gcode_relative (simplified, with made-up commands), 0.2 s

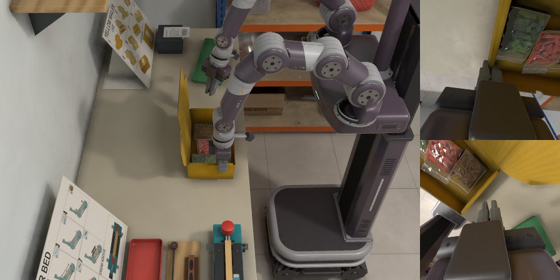R 500 -105 135, 23 12 -97, 79 -61 11, 8. L 466 202 64, -1 0 -100, -2 -100 0, 8. Base. Camera 532 1272 1344, -2 -68 -73, -100 2 0

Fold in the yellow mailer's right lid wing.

T1 G91 G1 X12.3 Y-24.8 Z4.4 A3.9 B0.1 C-6.5 S8.8
T2 G91 G1 X0.0 Y0.0 Z0.0 A0.0 B0.0 C0.0 S0.0
